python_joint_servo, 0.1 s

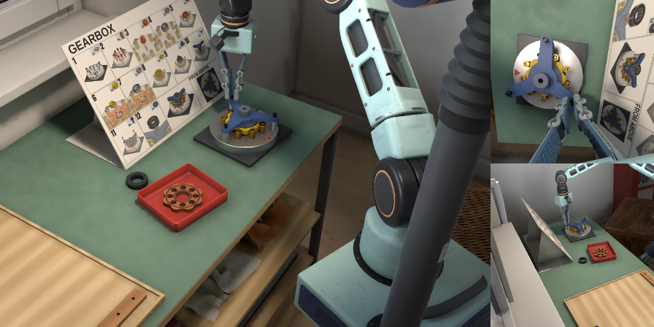R joints 25 54 26 63 -23 68 -128, 651 -129 90, 0 0 -100, 78 62 0, 8. Torso joints 271. Base. Camera -346 660 903, 59 -50 -63, -62 -78 4
arm.servo_j([0.439, 0.942, 0.458, 1.099, -0.393, 1.186, -2.241])
arm.gripper.move(0.008)
torso.move(0.271)
base.move(0.000, 0.000, 0.000)

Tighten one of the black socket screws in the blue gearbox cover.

arm.servo_j([0.392, 0.925, 0.363, 1.100, -0.308, 1.170, -1.821])
arm.gripper.move(0.000)
